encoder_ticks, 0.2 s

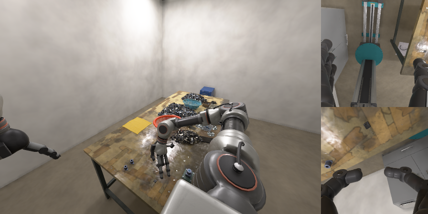R joints 101 95 -126 108 -79 58 33, 375 -447 176, 8 33 -94, -89 44 8, 32, tips 0 -27 128, 23 102 129, 0 22 131, -23 102 129. L joints 106 5 -91 65 -75 97 -29, 557 -41 451, 0 0 -100, 0 -100 0, 126, tips 0 76 145, 23 -74 147, 0 -74 147, -23 -74 147. Torso joints 775. Base. Camera 100 -77 776, 49 -75 -44, -84 -54 0
3192,3129,614,3279,1148,2708,2423,32,0,-27,128,23,102,129,0,22,131,-23,102,129,3259,2104,1007,2791,1194,3149,1719,126,0,76,145,23,-74,147,0,-74,147,-23,-74,147,775,0,0,2048

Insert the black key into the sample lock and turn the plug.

3116,3081,591,3212,1243,2634,2239,24,0,-22,128,23,100,131,0,18,129,-23,100,131,3259,2104,1007,2790,1194,3149,1719,126,0,76,145,23,-74,147,0,-74,147,-23,-74,147,774,0,0,2048
